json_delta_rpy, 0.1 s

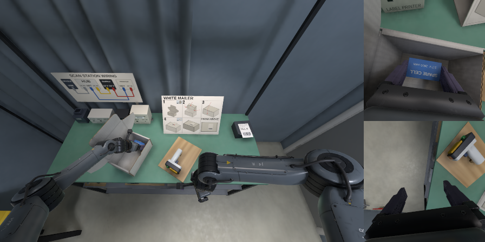R 341 -45 211, 1 4 -100, 89 45 3, 94. L 570 382 50, 47 -12 -88, -24 -97 0, 79. Base. Camera 230 12 940, 55 9 -83, 17 -99 0

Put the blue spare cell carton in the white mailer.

{"left": {"position": {"x": 0.0, "y": 0.3, "z": -5.7}, "grip": 0.73}}
